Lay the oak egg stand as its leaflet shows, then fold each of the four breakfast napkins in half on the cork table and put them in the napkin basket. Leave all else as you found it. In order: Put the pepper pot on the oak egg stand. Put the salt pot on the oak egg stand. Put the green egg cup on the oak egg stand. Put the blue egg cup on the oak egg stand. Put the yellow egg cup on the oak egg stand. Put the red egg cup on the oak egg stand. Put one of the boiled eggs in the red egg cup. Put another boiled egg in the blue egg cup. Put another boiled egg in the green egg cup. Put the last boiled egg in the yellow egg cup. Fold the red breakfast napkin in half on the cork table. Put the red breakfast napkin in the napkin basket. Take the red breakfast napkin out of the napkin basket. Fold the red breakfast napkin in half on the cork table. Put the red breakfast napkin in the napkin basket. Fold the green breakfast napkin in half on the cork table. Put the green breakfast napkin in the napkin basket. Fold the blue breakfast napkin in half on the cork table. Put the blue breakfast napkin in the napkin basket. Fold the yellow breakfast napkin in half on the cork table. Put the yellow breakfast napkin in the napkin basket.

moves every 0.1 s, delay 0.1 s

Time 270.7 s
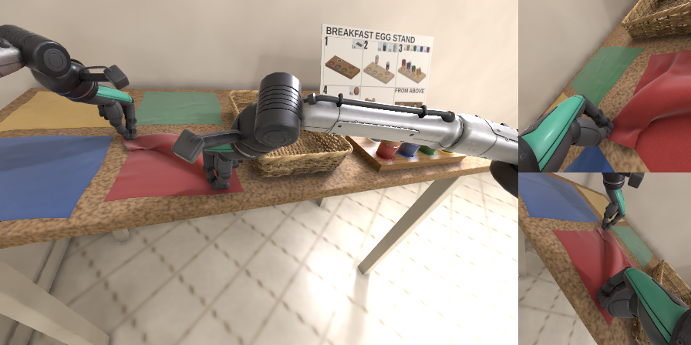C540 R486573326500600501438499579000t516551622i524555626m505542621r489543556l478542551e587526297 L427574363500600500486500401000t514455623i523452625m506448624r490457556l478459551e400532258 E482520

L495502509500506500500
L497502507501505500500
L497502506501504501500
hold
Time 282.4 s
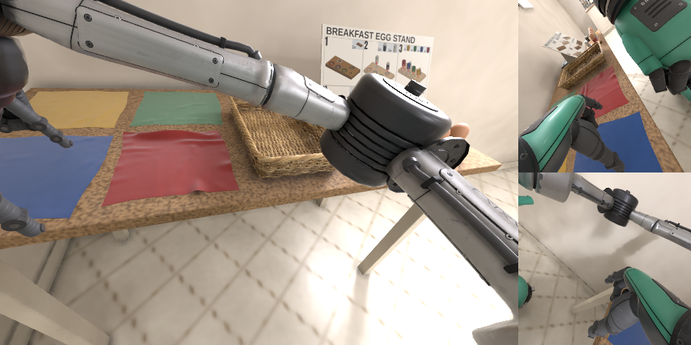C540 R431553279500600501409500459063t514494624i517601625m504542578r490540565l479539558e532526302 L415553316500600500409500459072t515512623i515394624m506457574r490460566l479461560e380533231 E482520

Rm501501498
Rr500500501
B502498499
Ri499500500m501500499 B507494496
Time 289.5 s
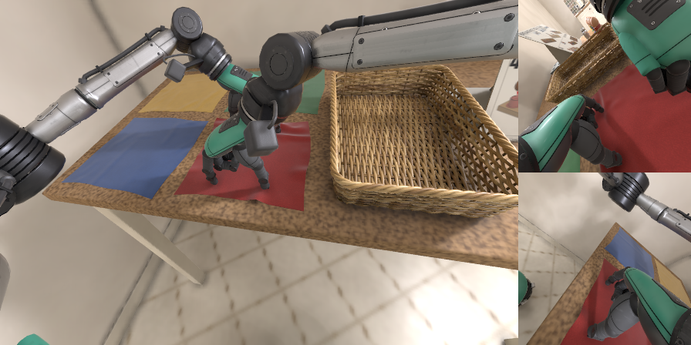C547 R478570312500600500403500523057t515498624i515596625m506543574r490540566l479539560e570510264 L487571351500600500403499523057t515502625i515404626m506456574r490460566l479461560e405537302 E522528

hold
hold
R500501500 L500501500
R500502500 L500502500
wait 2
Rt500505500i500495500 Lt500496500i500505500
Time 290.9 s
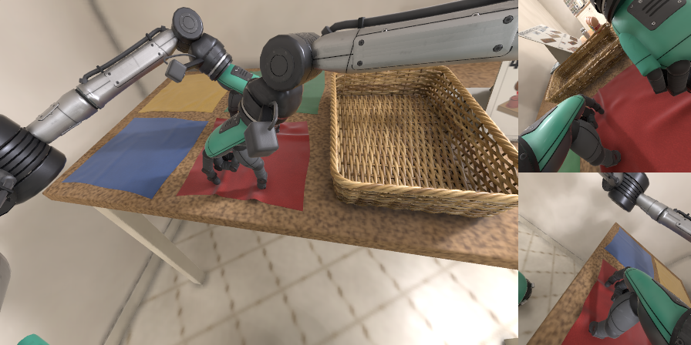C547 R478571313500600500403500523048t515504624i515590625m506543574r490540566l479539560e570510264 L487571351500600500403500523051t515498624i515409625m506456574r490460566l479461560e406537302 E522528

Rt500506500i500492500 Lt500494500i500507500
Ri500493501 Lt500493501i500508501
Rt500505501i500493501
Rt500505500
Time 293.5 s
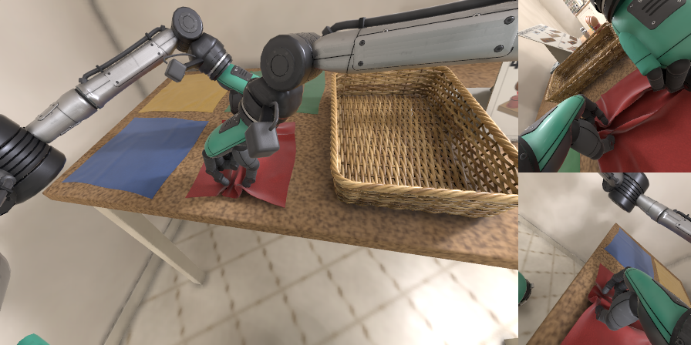C547 R477571313500600500403499523011t516532622i516571624m506543568r490540560l479540555e571510264 L487571351499600500403499523010t515472623i516437624m506456565r491460558l479460553e406537302 E522528

Rt500505500i500493499m500500497r500501497l500501498 Lr499499499l500499499
Rt500504500i501494499m500500497l500501498 Lt500497500i501505500m500499499r499499499l500499499
Rt500504500m500501498 Lt500497500
Rt501504499i501495499r500501499l500501499 Lt500497500i500505499r500499499
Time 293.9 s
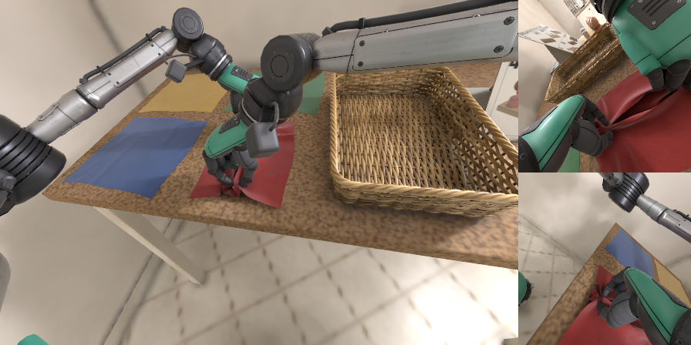C547 R478571313500600500403500523002t516537622i516565624m507543564r490541557l479540552e571510264 L487571351500600500403500523003t516465622i516439623m506455563r490459557l478459551e406537302 E522528

Rt500504499i500496499m500501499 Lt500496499i500506498r500498499
Rt500504499i500496499r499502499 Li500506498
R500501500
Ri500497500
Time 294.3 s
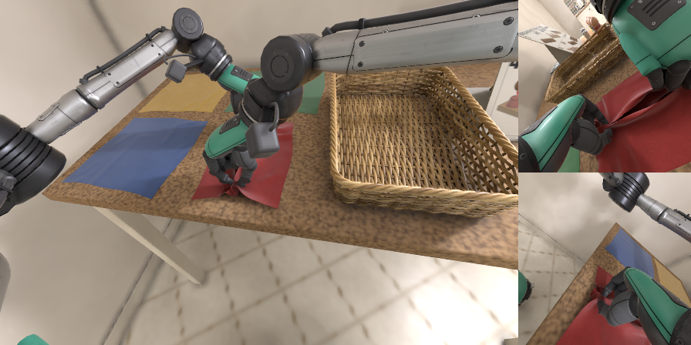C547 R478571312500600500403500523000t516541621i516561623m507545563r490542556l478541551e571510264 L487571351500600500403500523000t516461621i516443623m506455562r490457556l478458551e406537302 E522528

Rt500502500 Lt500499500
Ri501496500
Rt501503499 Lt500498500i501504499
Rt501503499i501495499
hold
Rt500503500
Lt500498500
hold
Rt501503499i501494499 Li500504499
Li500505499
Rt501499500i500498499m500500501r500500501 Lt500502501i500501501m500500501r500500501
Rt499481504i498514502m500499505r500498503l500499501 Lt499519504i498484504m500500502r500501502l501502502
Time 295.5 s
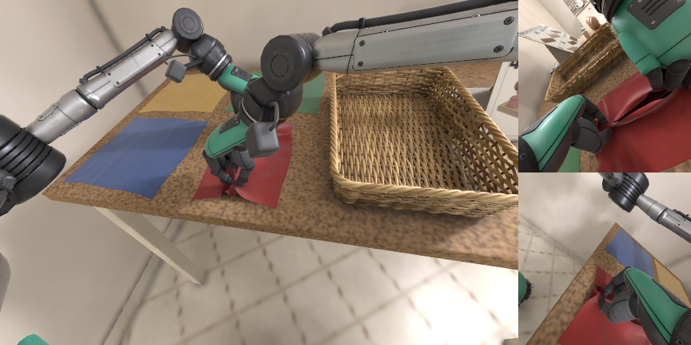C547 R478571313500600500403500523000t516544622i517559624m507545563r490543556l478541551e571510264 L487571351500600500403500523000t516460622i516444623m506455562r490457556l478458551e406537302 E522528

Rt499461504i498531502m500499510r500498505l501498506 Lt499537503i498465503m500501507r500501505l500501504
Rt500460502i499536502m500500507r500498508l501498505 Lt499541501i498459501m500501510r500502505l500502505
Rt500459498i500534498m500500503r500499507 Lt500538498i500460498r500501504l500501504
Rt501466495i501516498m500500503l500500502 Lt500519497i501467495m500500505l500500502
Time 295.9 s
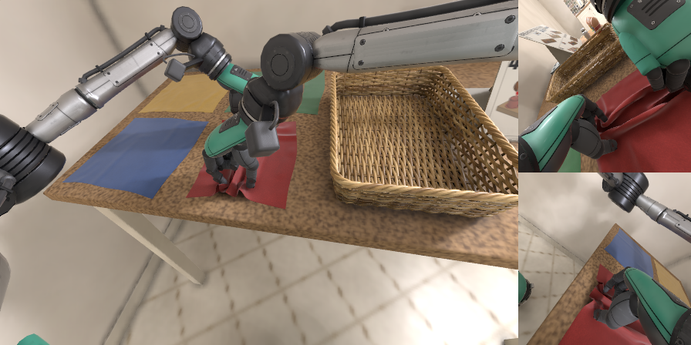C547 R478570313500600500403500523031t515519626i515585627m507543571r490540561l479539556e571510264 L487571351500600500403500523035t515490626i515423627m506456569r490458560l478460555e406537302 E522528

Rt501472494i500503499l500500502 Lt500505499i501476494r500500502l501500502
Rt501482495i500497501 Li501488496r500500502
Rt500501500l500500502 Lt500497501i500505502m500500501r500500502l500500502
Rt499511503i499494501 Lt499496501i499512504r500500502l500500502
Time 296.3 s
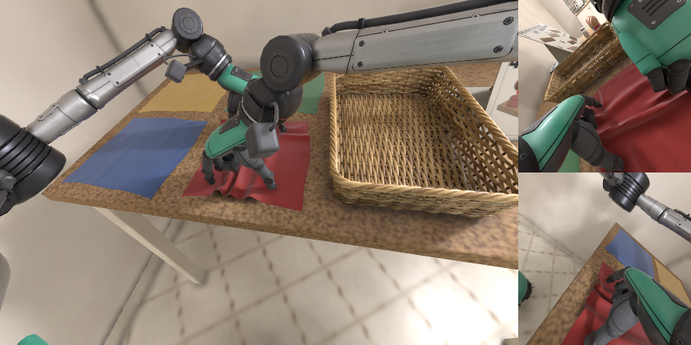C547 R478571312500600500403500523074t516483621i515601624m507543574r490540566l478539558e570510264 L487571351499600500403499523071t515508623i516389621m506456574r490459563l479461558e405537302 E522528

Rt499513504 Lt499495501i499513503
Rt500509502i500494501l501500501 Lt500484502i500511503m500500499r500501501l501500500
Lt500475501i500518504m500500497r500500497l501500497
Rt500504501i500495501
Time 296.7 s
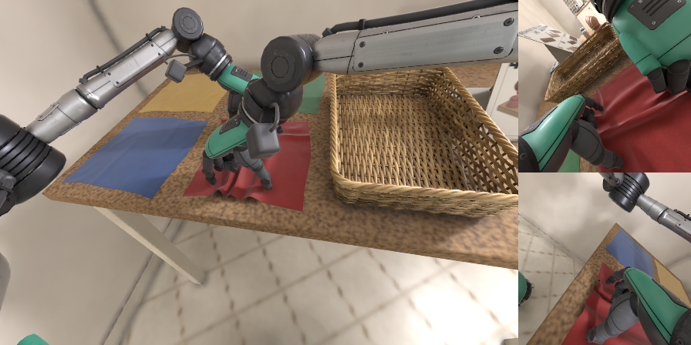C547 R478571312500600500403499523062t515494624i515599625m507543574r490540566l478539559e571511264 L487571351499600500403499523061t515504624i515400625m506456574r490459565l479461559e406537302 E522528

Ri500495501 Lt500489500i500509502m500500497
Rt500503501 Lt501494499i501507499m500500497r500500497l501500498
Lm500500497l500500498
Lt501498500i501504499m500500497r500500497l500500498
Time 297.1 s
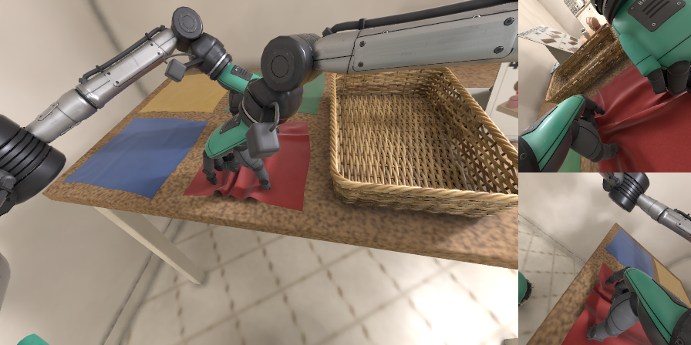C547 R478571313500600500403500523059t515496624i515597625m507543574r490540566l479539560e571511264 L487571351500600500403500523040t515488625i515408627m506456570r490459562l479461556e406537302 E522528

Lt500499500i500501500r500499498l500499499
Ri501496501 Li500501500r500499500l500499500
Rt500503500 Lt501500500i500501500m500500501r500500502l500500501
Lm500500503r500501503l500501502
Lt501501500i500500499r500501503l500501502
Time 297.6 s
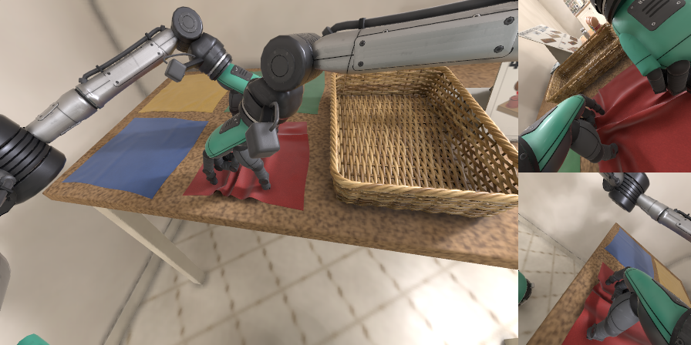C547 R478571313500600500403500523059t515496624i515597625m507543574r490540566l479539560e571510264 L487571351500600500403500523039t514487625i515410626m506456567r490458560l479460554e406537302 E522528

Lm500500503l501500502
Lr500500502
Lt500499500i500501500m500500502l500500501
Ll500500501
hold
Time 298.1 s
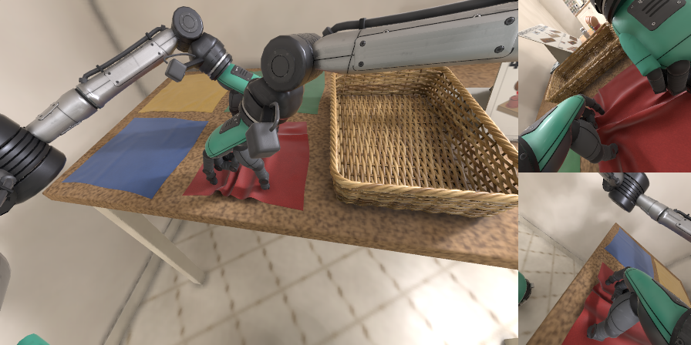C547 R478571313500600500403499523058t515497624i515597626m507543574r490540566l479539560e571511264 L487571351499600500403499523039t514487624i515410625m506457572r490460564l479461558e406537302 E522528

Rt499501501 Lr500500501
Ll500500501
hold
Ri500498500 Lm500500501
hold
Rt500501500i500497500
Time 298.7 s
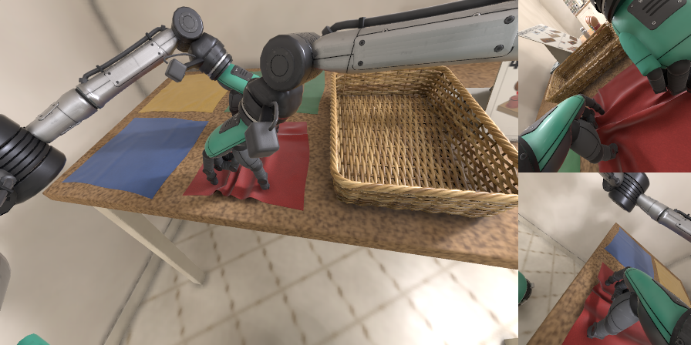C547 R478571313500600500403500523057t515498625i515595626m507543574r490540566l479539560e571510264 L487571351499600500403499523039t514487624i515410625m506456573r490460565l478461559e406537302 E522528

Rt500506501i500493501m500500497r500501498l500500498
Rt500505501i500495501r500500497
Rt500503500i500497500m500500497l501500497
Rt500502500i500498500m500500497r500500497
Rl500501498
hold
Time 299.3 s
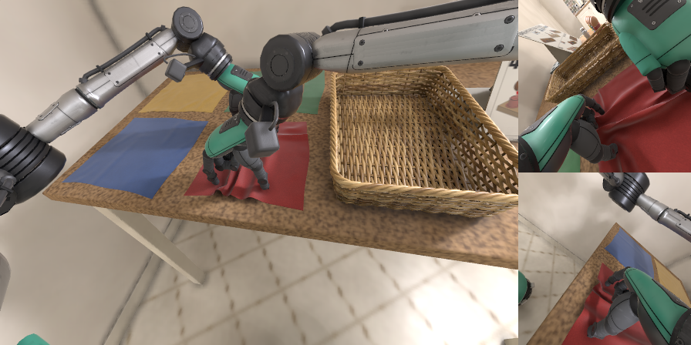C547 R478571313500600500403500523056t515498625i515594626m507544569r490540562l479539557e571510264 L487571351499600500403499523039t514487624i515410625m506456573r490460565l478461559e406537302 E522528

Rt500501500i500499500m500500501r500501500
Rt500501500i500500501l500500501 Lt501502501i500500501
Rt500496500i500505500m500500503r500500502 L500503500t501511501i500494501r500500501
Rt500492499i500510499m500500504l500500502 Lt501520500i500488499m500500501l500500501
Rt500490498i500512497m500500504r500500502 Lt501521499i500485498
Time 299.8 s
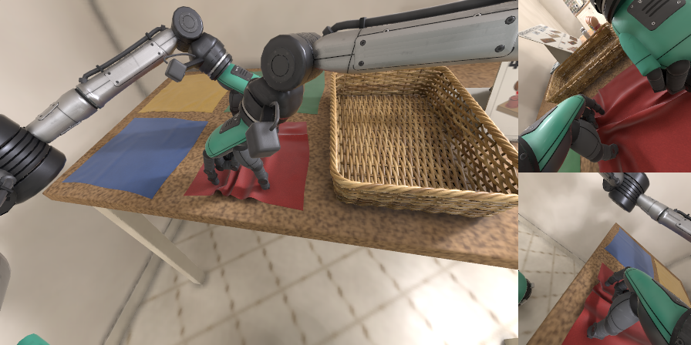C547 R478571313500600500403500523058t515496625i515594626m507543571r490541563l478540557e571510264 L487571351499600501403499523043t514489625i515406626m506456573r490460565l478461559e406537302 E522528

Rt500492498i500511497r500500502l500500502 Lt501524496
Rt500493498i500507498r500500502 Lt501519495
Ri501504498r500500502 Lt501516495
Rt501496499i501500500l501499501 Lt501509496
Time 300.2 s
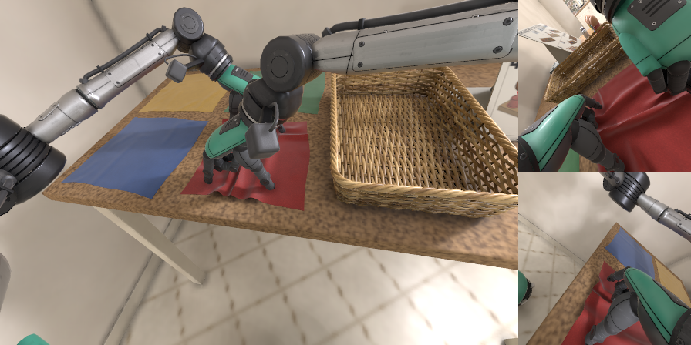C547 R478571312500600500403500523073t515487623i515608623m507544574r490541565l478540559e571510264 L487572351499600500403499523075t515515622i515393623m506457574r490460566l478461560e406537302 E522528

Rt500499500i500499501 Lt500499500
Rt500502500 Lt499494503
Rt500503501 Lt499493503i501502501
hold
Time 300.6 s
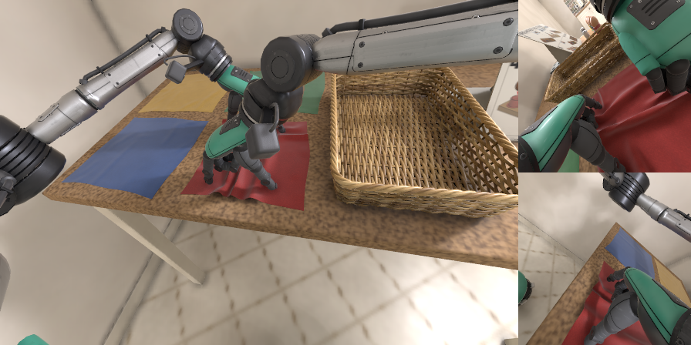C547 R478571312500600500403500523074t515485622i515606623m507544574r490541566l479539560e571510264 L487572351500600500403500523076t515516622i515394623m506457574r490460566l478461560e405537302 E522528

Lt500497501
Lt500497501
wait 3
Lt500498501
Rt500501500
hold
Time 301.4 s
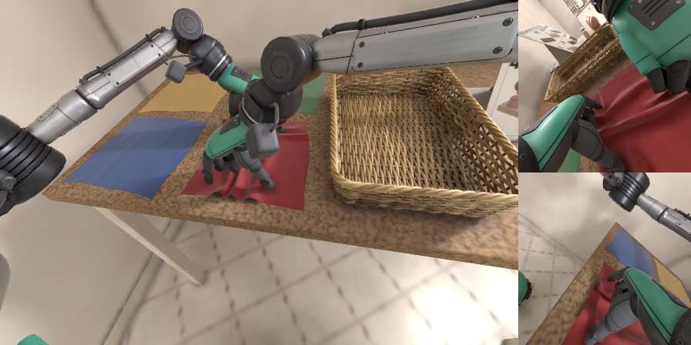C547 R478571312500600500403500523073t515487623i515606623m507544574r490541566l479539560e571510264 L487572351500600500403500523073t515513623i515394624m506457574r490460566l478461560e406537302 E522528

Lt500497501
Lt501497501
hold
hold
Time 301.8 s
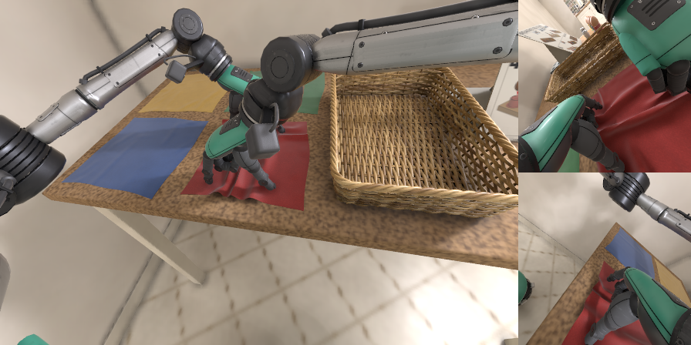C547 R478571312500600500403500523072t515488623i515606623m507544574r490541566l479539560e571510264 L487572351500600500403499523072t515512623i515394624m506457574r490460566l478461560e406537302 E522528

Ri500499500
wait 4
Ri500499500
Ri500497501
Rt500501500i500496502
Rt499500499i500494502
Rt500499500i501493502
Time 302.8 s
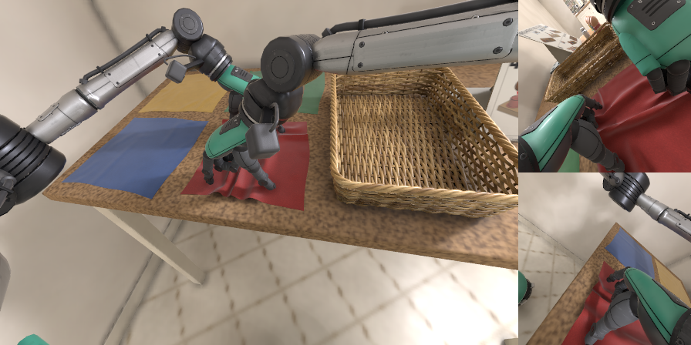C547 R478571312500600500403500523071t515488622i515604624m507544574r490541566l479539560e571511264 L487572351499600500403499523071t515512623i515394624m506457574r490460566l478461560e406537302 E522528

Rt500500501 Lt500499500
Ri500495501
Ri500495501
Ri500494501 Li500502501
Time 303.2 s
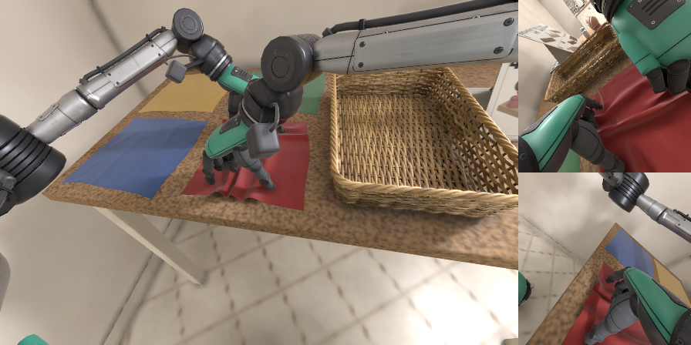C547 R478571313499600500403499523069t515488623i515601625m507544574r490541566l479539560e571511264 L487572351499600500403499523072t515512623i515394624m506457574r490460566l478461560e406537302 E522528

hold
Ri500494502
Ri500494502
Ri500493502
Lt500498500
Lt501497500
R501502500i501495501 Lt501496501
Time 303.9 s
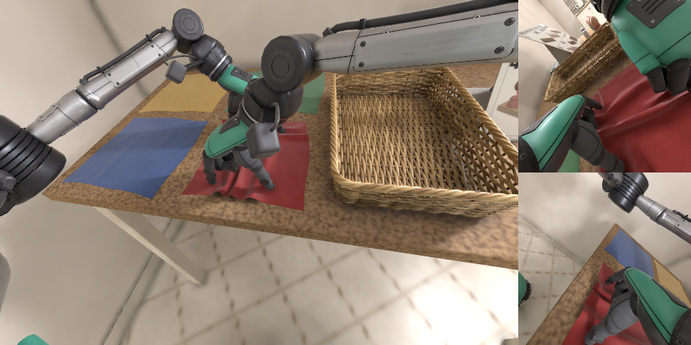C547 R477571313499600500403499523068t515488623i515598626m507544574r490541566l479539560e571511264 L487572351500600500403500523071t515512623i515394624m506457574r490460566l478461560e406537302 E522528

hold
Ri500496501
hold
Ri500496501 Lt500498500
Ri500497500 Li501501500
hold
Ri500498500
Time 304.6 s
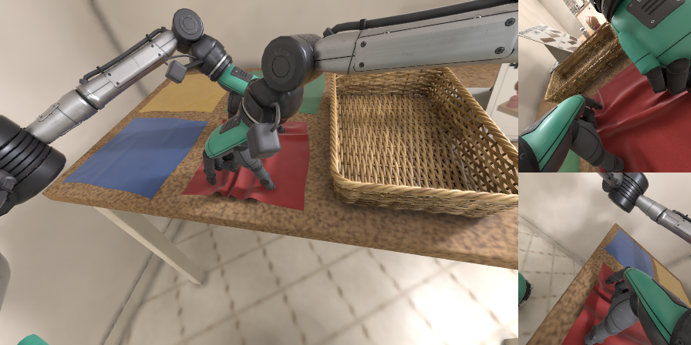C547 R478571313499600500403499523068t515488623i515599625m507544574r490541566l479539560e571511264 L487572351499600500403499523069t515509623i515394624m506457574r490460566l478461560e406537302 E522528

Ri500497501
Ri500496501
hold
Ri501495501 Li500502500
Li500504501
Li500505501
Ri500495501 Li500506502
Ri500494501 Li500507502
Li500508502
Ri500493502 Li500508502
Li500508502
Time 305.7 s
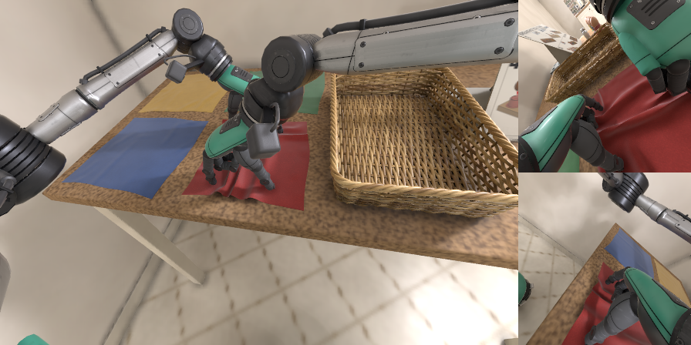C547 R478571313499600500403499523068t515488623i515598625m507544574r490541566l479539560e571511264 L487572351500600500403500523065t516509623i515400625m506457574r490460566l478461560e406537302 E522528

Li500508502
Li501508502
Lt500502501
Ri500495501 Lt500503500
Ri500496500 Lt500503500
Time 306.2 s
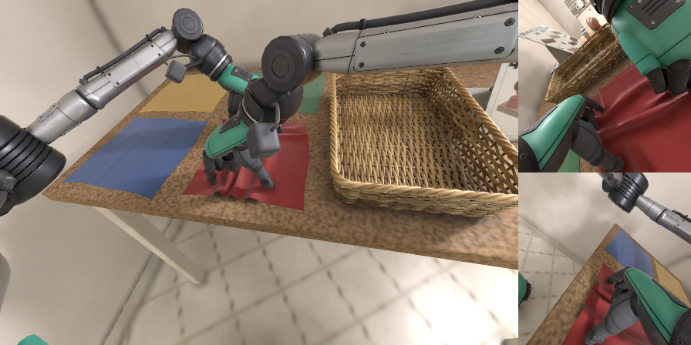C547 R477571313499600500403499523067t515488623i515597626m507544574r490541566l479539560e571511264 L487571351500600500403500523064t516509623i515402626m506457574r490460566l478461560e406538302 E522528

Ri500497500
hold
hold
R500499500 L499499501i501506501
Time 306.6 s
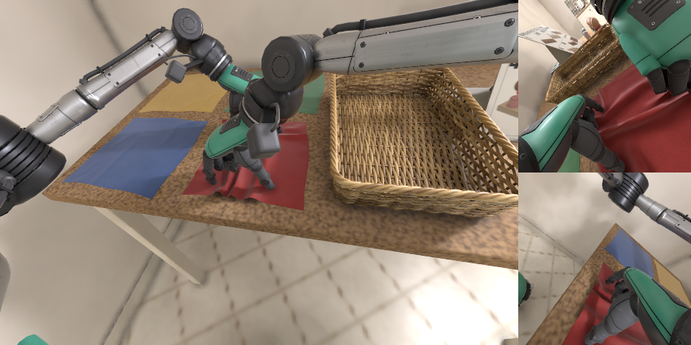C547 R478571313499600500403499523068t515488623i515598625m507544574r490541566l479539560e571511264 L487571351500600500403500523067t515512623i515403626m506457574r490460566l478461560e406538302 E522528

R500496500 L498496501
R500492500i501496501 L499492500
R500489500i500505500 L500490499500500500500i500498500
R500492499i500510498 L501492499i499489498
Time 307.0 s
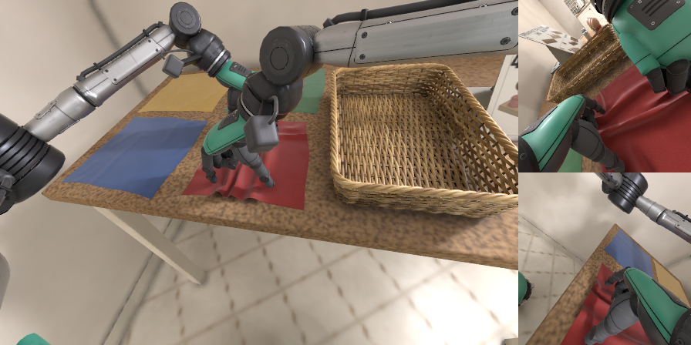C547 R478569312500600500403500523066t515488623i515595626m507544574r490541566l479539560e571510263 L487570350500600500403500523064t515512623i516408627m506457574r490460566l478461560e406537302 E522528

Ri499510498 L500497500i499488497
Li499491498
hold
Li500497499
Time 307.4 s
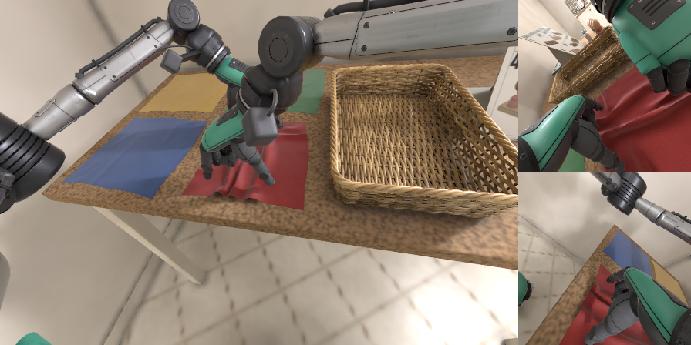C547 R478567312500600500403500523071t515488623i515604624m507544574r490541566l479539560e571509263 L487568351500600500403500523070t515512623i515397624m506457574r490460566l478461560e406536302 E522528

hold
R500499500t500507501i500497501 L500499500t500494501i500508501
R499493500t500512501i500492501e499496499 L499493500t500488501i500511502
R497488501t500515501i500488501e496493499 L497488500t500485501i500511501
R493487501t500513500i500489500e493493500 L493487501t500488500i500511500
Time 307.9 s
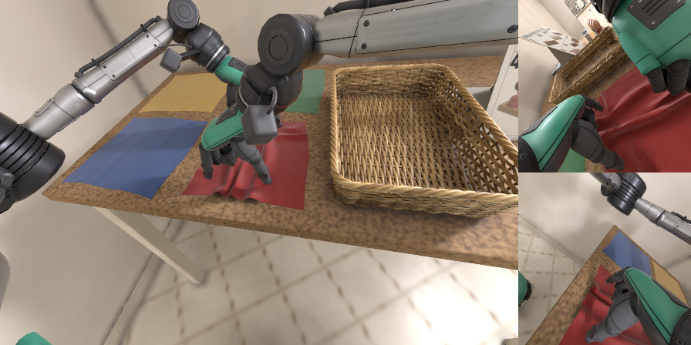C547 R477566312500600500403500523062t515495624i515600626m507544574r490541566l479539560e571508263 L487567351500600500403500523061t516506624i515402625m506457574r490460566l478461560e406536302 E522528

R489489501t500512500i500490500 L489489502t500488500i500512500
R486495502t500514500i500490500 L487495502t500487500i500512500
R485498504t500514500i500489500 L486498503t500487500i500512500
R485500504t500511500i500490500 L485499504t500489500i500512500
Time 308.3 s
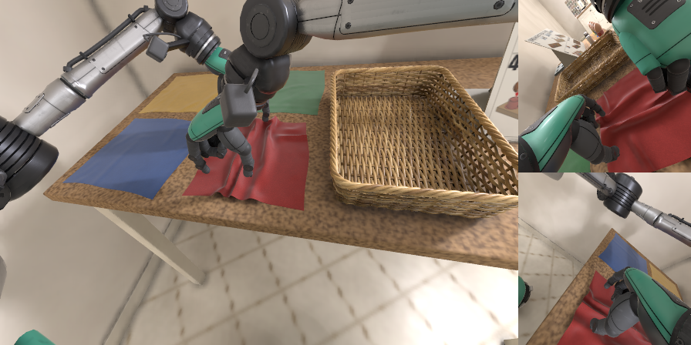C547 R473562313500600500403500523038t515511624i515585626m507544574r490541566l479539560e567507264 L483563352500600500403500523038t516490625i515416625m506457574r490460566l478461560e405535302 E522528

R485499503t500509500i500489500 L484499503t500491500i500512500
R484499503t500508500i500487500 L485500503t500492500i500512500
R484500503t500509500i500486500e486508506 L485501503t499491500i500512500
R485503503t500510500i501486500e488514507 L485502503t500490500i501511500
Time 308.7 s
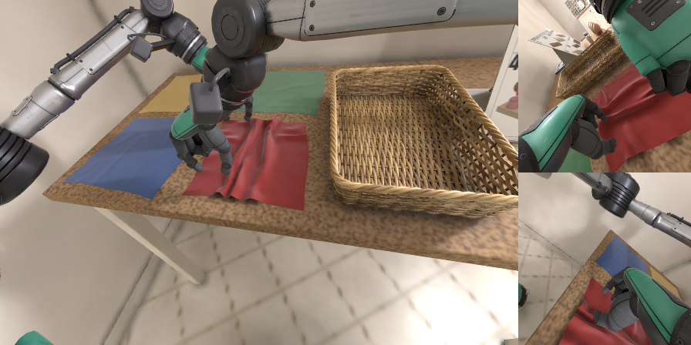C547 R467562315500600500403500523019t515524624i515571626m507544574r490541566l479539560e560508266 L476563353500600500403500523018t515477625i515431626m506457574r490460566l478461560e402535300 E522528

R487505503t500510500i501493500e490517507 L486504503t499489500i500506500
R491506502t500503500i501495500e495514504 L491507502t500497499i500505499
R495509500t500502500e498512503 L495509500t501487496i502515495m500500498r500500498l501500498
R498508500t500503499i501494498m500500499r500500499l500500499e500510502 L499507500t500499500i500501500m500500501r499500500l501500500
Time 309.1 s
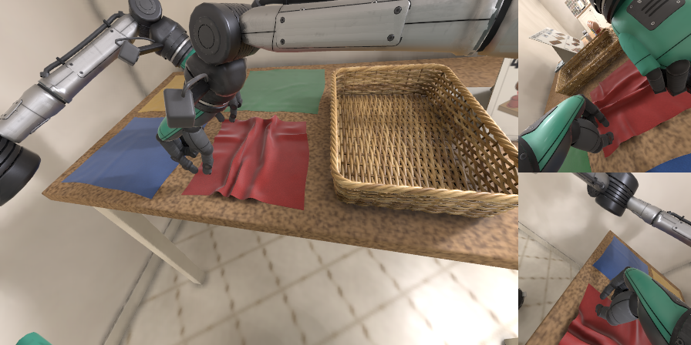C547 R461564316500600500403500523002t515534625i516559626m507544574r490541566l479539560e556514269 L470565354500600500403500523002t515466625i516441626m506457574r490460566l478461560e400535298 E522528

R500506500t500502500i500499500m499500500r500499500l501500500e501509502 L500506500t501492498i501506498m500500499r500500499l500500499
R500503500l500500501 Lt501493498i501504498m500500497r500500497l500500497e499498499
Ri499502500m500500501l500500501 L500501499t500501501i500498501m500500501r500500501l500500501
Lt499504502i499494502m500500502
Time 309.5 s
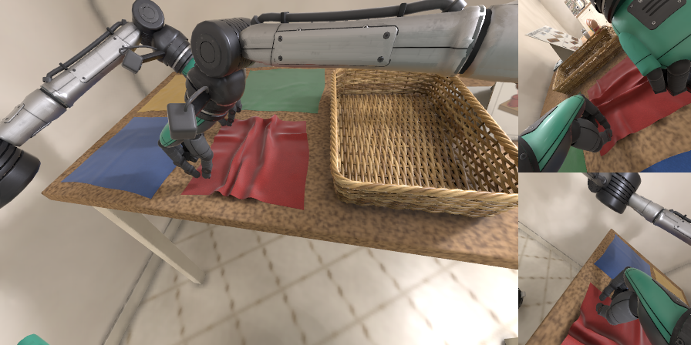C547 R461566316500600500403500523000t515536624i516557626m506543574r490540566l479539560e556517269 L470567354500600500403500523000t516460623i517448623m506456573r490460564l479461558e399536298 E522528

Rr500501500 Lm500500502r500500502l500500502
Lr500500501
hold
R500500499 L500500500
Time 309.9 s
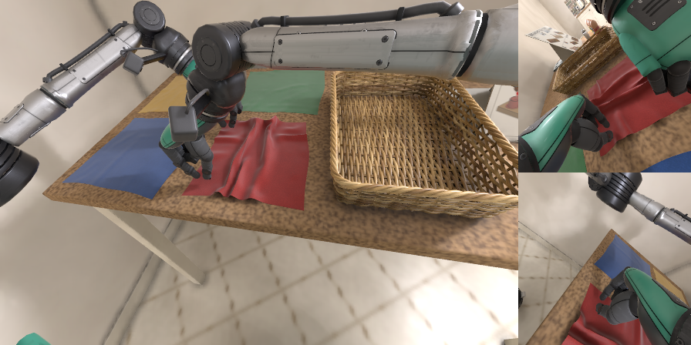C547 R461567317500600500403500523000t515536625i516557625m506544575r490540566l479539560e556517269 L470568355500600500403500523000t515464625i516443625m506456574r490460566l478461559e399535298 E522528

R500502499 L499502500
R500504500 L500504500
R500506500 L500506500
R500507500 L500507499
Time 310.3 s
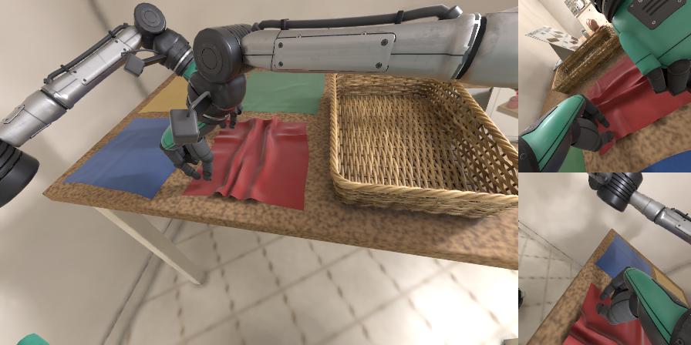C547 R461568316500600500403500523000t515536625i516557625m506544575r490540566l479539560e556518270 L470569355500600500403500523000t515464625i516443625m506456574r490460566l478461559e399536298 E522528

R500507500e501508501 L500507499
R500506500e500510502 L500505500
R500505499e502509501 L500504500
Rt500501500e501507501 L500504500
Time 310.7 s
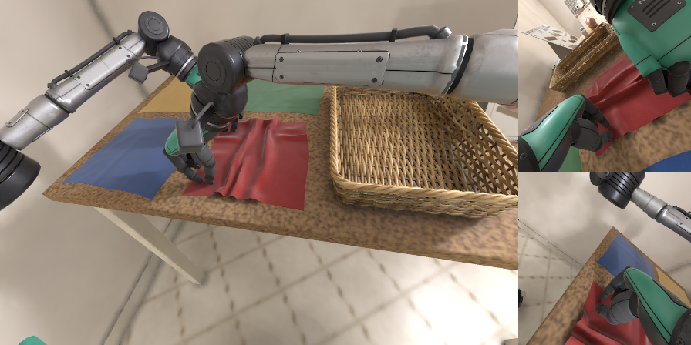C547 R460571317500600500403500523000t515535625i516557625m506544575r490540566l479539560e556521270 L470571355500600500403500523000t515464625i516443625m506456574r490460566l478461559e399537298 E522528

R500504500
hold
Lt501499499
hold
Rt501500500 L499504501
R498504501i500501501 L497504501
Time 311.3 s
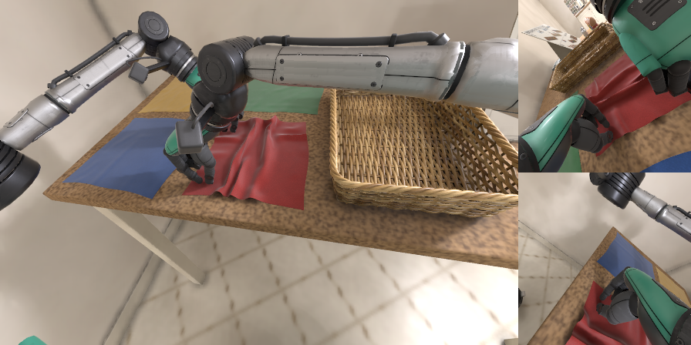C547 R460570317500600500403500523000t514536624i516557625m506544575r490540566l479539560e556522271 L470571355500600500403500523000t515465624i516443625m506456574r490460566l478461559e399537298 E522528

R496504501 L495504501
R495504501 L493504502t500498499i500503499
R494504502t501502499 L492504502t500494498i501508497m500500497r500500497l501500498
R492504502 L490504503t501493498i502511497
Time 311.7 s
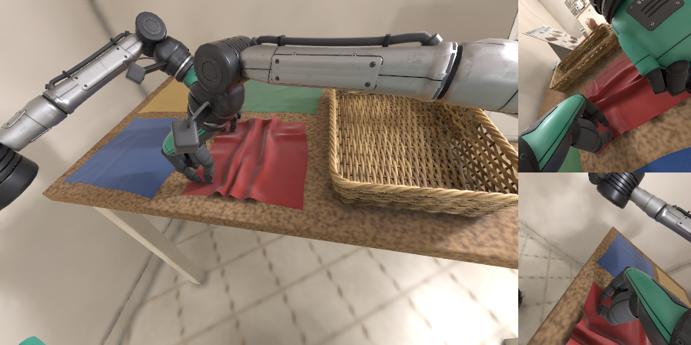C547 R459570317500600500403500523002t515533625i516556626m506544575r490540566l479539560e555522271 L469571355501600500403500523000t515463623i516440626m506456574r490460566l478461559e398537298 E522528

R491504502t501505498i499503500 L489504503t501493498i502511496m500500497r500500497l501500497
R490504502t501509498 L490503503t501494498i502509497m500500497r500500497
R490504502t501511498 L490503503t500496499i501507497m500500497r500500497l500500498
R492504501t501508498i500501500 L491503502t500497499i501506498m500500497r500500497l500500498
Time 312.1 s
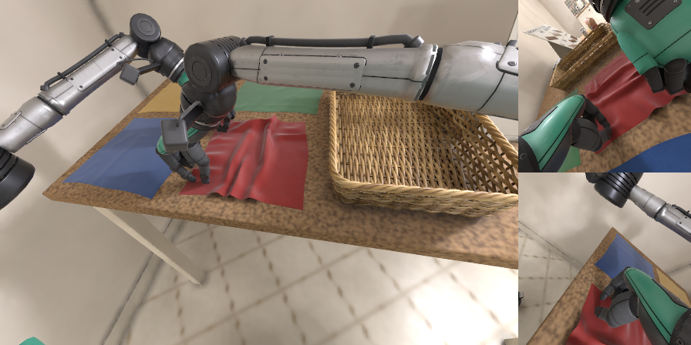C547 R456570318500600500403500523005t515530625i516557625m506544575r490540566l479539560e552523271 L465571356500600500403500523000t516458622i517447624m506456570r490460562l479461556e397537297 E522528

R493504501t501510498i501495499m500500498r500500499l500500499 L492503502i500505498m500500497r500500497l500500498
R494504501t501513496i501490497m500500497r500500497l501500497 L493503502t500499500m500500497l500499498
R495504501t501515496i501490497m500500497 Li500504499m500500497r500499498l500499498
Rt500504499i499504501m500500501r500500501l500500501 Lt500500501i500503499m500500497
